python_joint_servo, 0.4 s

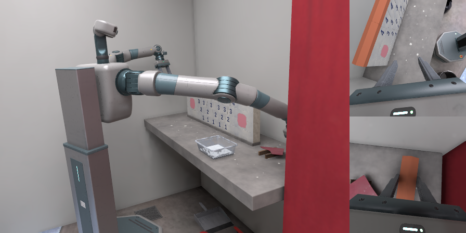R joints 83 74 -120 47 -60 38 -8, 552 -884 21, 36 -19 -91, -47 -88 0, 56. L joints 106 28 -102 51 -54 86 112, 776 208 340, 0 -41 -91, -100 1 0, 70. Torso joints 722. Base. Camera -785 -1245 592, 72 65 -25, 66 -75 -6
right.servo_j([1.445, 1.286, -2.095, 0.812, -1.053, 0.672, -0.132])
right.gripper.move(0.056)
left.servo_j([1.851, 0.489, -1.784, 0.889, -0.938, 1.504, 1.953])
left.gripper.move(0.070)
torso.move(0.722)
base.move(0.000, 0.000, 0.000)

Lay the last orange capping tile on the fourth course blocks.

right.servo_j([1.636, 1.354, -2.111, 0.910, -1.235, 0.786, -0.030])
right.gripper.move(0.045)
left.servo_j([1.852, 0.494, -1.784, 0.897, -0.938, 1.502, 1.955])
